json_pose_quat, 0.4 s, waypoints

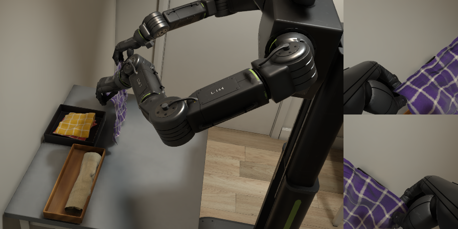R 568 -197 248, 6 15 -99, 100 4 7, 0, tips 13 37 102, 18 47 105, 3 47 103, -11 44 102, -23 45 92. L 566 7 248, 6 -13 -99, -99 9 -7, 0, tips 12 -42 100, 19 -45 105, 4 -45 104, -10 -41 102, -23 -43 92. Base. Camera 286 1093 1111, 5 -78 -63, -98 -15 11
{"right": {"position": [0.568, -0.197, 0.248], "rotation": [0.027, -0.689, -0.720, -0.075], "gripper": 0.000, "thumb": [0.013, 0.037, 0.102], "index": [0.018, 0.047, 0.105], "middle": [0.003, 0.047, 0.103], "ring": [-0.011, 0.044, 0.102], "little": [-0.023, 0.045, 0.092]}, "left": {"position": [0.566, 0.007, 0.248], "rotation": [0.021, 0.670, -0.739, 0.065], "gripper": 0.000, "thumb": [0.012, -0.042, 0.100], "index": [0.019, -0.045, 0.105], "middle": [0.004, -0.045, 0.104], "ring": [-0.010, -0.041, 0.102], "little": [-0.023, -0.043, 0.092]}, "base": [0.000, 0.000, 0.000]}

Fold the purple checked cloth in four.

{"right": {"position": [0.571, -0.203, 0.229], "rotation": [0.026, -0.689, -0.720, -0.075], "thumb": [0.015, 0.049, 0.096], "index": [0.017, 0.037, 0.101], "middle": [0.003, 0.045, 0.102], "little": [-0.023, 0.046, 0.092]}, "left": {"position": [0.569, 0.000, 0.229], "rotation": [0.021, 0.670, -0.739, 0.064], "thumb": [0.014, -0.051, 0.097], "index": [0.017, -0.035, 0.101], "middle": [0.004, -0.042, 0.103]}}
